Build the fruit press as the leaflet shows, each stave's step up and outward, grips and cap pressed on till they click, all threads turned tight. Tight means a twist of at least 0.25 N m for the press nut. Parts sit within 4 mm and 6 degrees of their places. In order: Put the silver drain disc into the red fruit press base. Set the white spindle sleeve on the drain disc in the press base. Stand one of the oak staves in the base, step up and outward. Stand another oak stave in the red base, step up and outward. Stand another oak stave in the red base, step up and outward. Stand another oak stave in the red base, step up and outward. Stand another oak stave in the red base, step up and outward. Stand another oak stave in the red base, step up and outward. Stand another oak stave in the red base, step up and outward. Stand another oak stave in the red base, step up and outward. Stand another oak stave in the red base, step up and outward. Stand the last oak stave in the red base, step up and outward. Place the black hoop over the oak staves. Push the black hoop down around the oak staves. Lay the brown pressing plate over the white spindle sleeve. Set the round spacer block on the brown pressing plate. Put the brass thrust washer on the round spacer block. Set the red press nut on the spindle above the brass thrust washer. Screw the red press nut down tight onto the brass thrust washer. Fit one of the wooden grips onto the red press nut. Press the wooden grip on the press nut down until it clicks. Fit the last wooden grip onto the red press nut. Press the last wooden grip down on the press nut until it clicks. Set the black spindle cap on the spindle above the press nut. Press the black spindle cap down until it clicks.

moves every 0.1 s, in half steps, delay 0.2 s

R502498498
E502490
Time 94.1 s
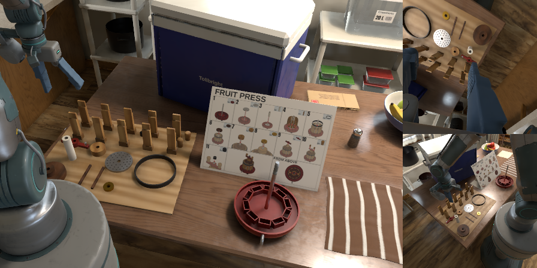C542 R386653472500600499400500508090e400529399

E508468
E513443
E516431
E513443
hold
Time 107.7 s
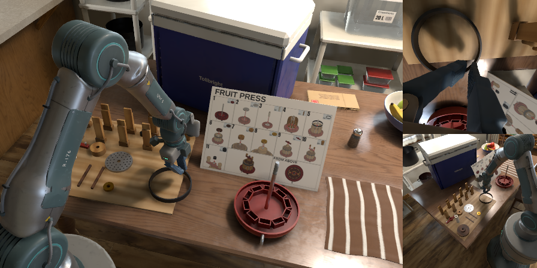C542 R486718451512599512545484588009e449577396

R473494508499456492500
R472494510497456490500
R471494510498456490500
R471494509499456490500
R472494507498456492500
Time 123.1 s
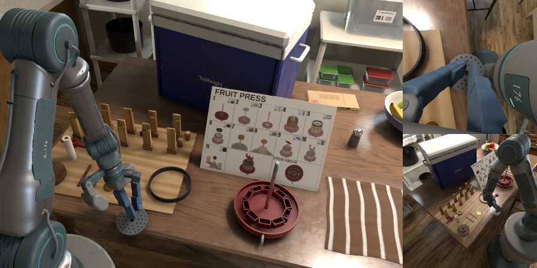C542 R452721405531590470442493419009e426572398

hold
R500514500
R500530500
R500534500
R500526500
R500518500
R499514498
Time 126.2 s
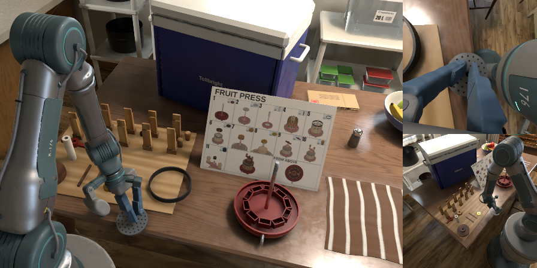C542 R453727405531590470442493419009e428576404

hold
R499508498
R498508497
hold
R497504495
R498488497
R498470497
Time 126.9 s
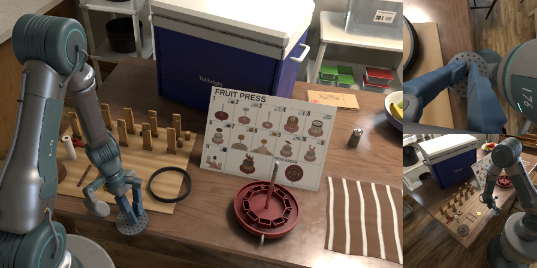C542 R452728405531590470442493419009e428577405

R501460497
R499462496
R499476498
hold
hold
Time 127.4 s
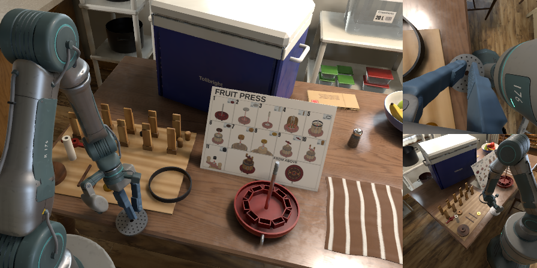C542 R452721405531590470442493419009e426572399

hold
hold
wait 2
R500488493492510503507
R499478488482518505500
R499472484474530511500
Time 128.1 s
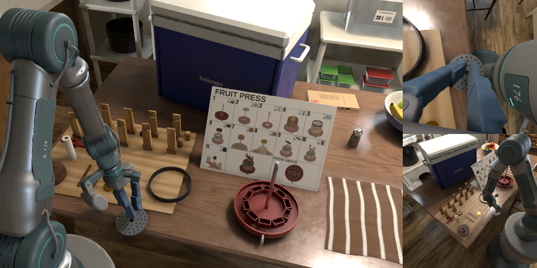C542 R452721405531590469442492419009e426571398

R495474476467538519500
R492482471465544527500
R490490469466546531500
R490494468470546535500
R490498470476546538500
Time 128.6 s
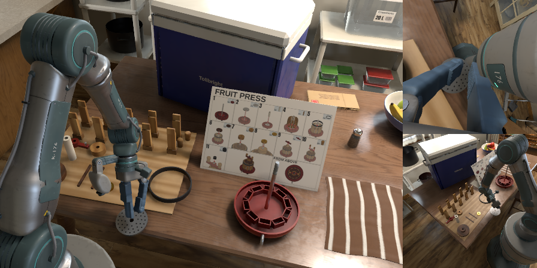C542 R451715400502581441424463447016e434575401

R489502471480546539500
R489504473485546540500
R491506475489546540500
R490508479495546538500
R491508480500546538500
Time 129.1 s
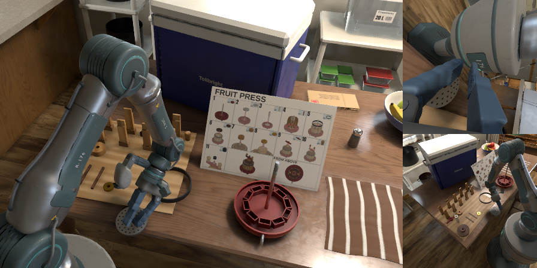C542 R448715393450559437430429489016e457588404

R491508484504546536500
R491510485507546534500
R492512486510546529500
R493512488513546527500
R494512489515546526500
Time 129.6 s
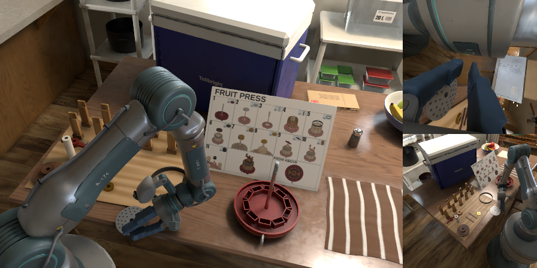C542 R447718389413537468458410511016e481602396

R495514489515546522500
R496514492517546521500
R496514494518544518500
R497514494518544514500
R499516496516544511500
